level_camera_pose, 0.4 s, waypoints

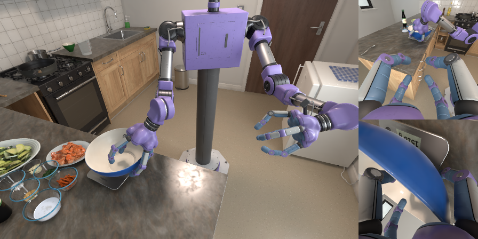R -238 599 504, -59 75 -29, 52 8 -85, 109, tips 0 -65 179, 66 6 179, 0 64 179, -65 0 179. L 293 486 506, -94 34 2, -22 -67 71, 61, tips 0 40 179, 40 1 178, 0 -40 179, -40 0 178. Camera 1579, -2 61 79, 100 4 0
R441650376441575471552508415109t500500500i500500500m500500500r500500500 L573622377406534502478433571061t500500500i500500500m500500500r500500500

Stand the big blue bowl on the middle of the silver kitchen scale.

R445648376439574471554511416110i488484498m500501500 L573622376m499500500
